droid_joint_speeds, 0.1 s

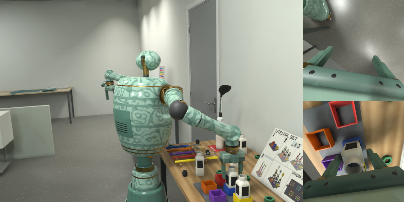R joints 97 136 -120 105 -120 74 -108, 55 -623 904, 1 0 -100, 86 -50 1, 74. L joints 95 30 75 90 41 133 11, 195 677 1147, 0 0 -100, 0 100 0, 110. Torso joints 389. Base. Camera -1054 -1354 1502, 63 76 -16, 76 -65 -5

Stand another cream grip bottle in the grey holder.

[-0.30, 0.05, 0.43, 0.38, 0.06, 0.23, 0.17, 0.32, 0.00, -0.01, 0.00, 0.01, 0.00, 0.00, 0.00, 0.00, 0.000, 0.000, 0.000, 0.00]
